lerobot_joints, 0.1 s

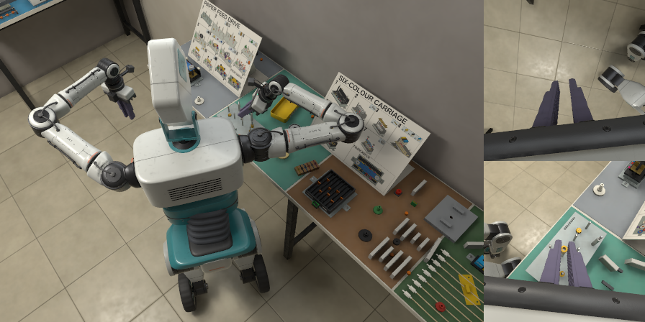R joints 90 97 -82 137 -74 59 -19, 360 -243 922, 34 50 -80, 84 -55 1, 12. L joints 115 44 -106 98 108 -89 8, 470 220 937, 0 -1 -100, -69 -73 0, 19. Torso joints 274. Base. Camera -719 -54 2150, 56 -9 -82, -23 -97 -6
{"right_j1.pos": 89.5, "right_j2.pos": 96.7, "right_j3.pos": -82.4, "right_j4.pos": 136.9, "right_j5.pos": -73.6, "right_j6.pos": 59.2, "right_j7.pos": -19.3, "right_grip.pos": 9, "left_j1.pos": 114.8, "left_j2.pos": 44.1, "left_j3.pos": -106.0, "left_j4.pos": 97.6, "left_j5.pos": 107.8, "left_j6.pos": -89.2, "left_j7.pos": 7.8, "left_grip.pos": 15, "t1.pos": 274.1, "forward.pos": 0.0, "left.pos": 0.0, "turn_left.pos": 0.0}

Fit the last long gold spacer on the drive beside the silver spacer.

{"right_j1.pos": 87.6, "right_j2.pos": 96.6, "right_j3.pos": -84.0, "right_j4.pos": 136.7, "right_j5.pos": -75.6, "right_j6.pos": 56.7, "right_j7.pos": -20.0, "right_grip.pos": 0, "left_j1.pos": 114.8, "left_j2.pos": 44.1, "left_j3.pos": -106.0, "left_j4.pos": 97.6, "left_j5.pos": 107.8, "left_j6.pos": -89.2, "left_j7.pos": 7.8, "left_grip.pos": 15, "t1.pos": 274.0, "forward.pos": 0.0, "left.pos": 0.0, "turn_left.pos": 0.0}
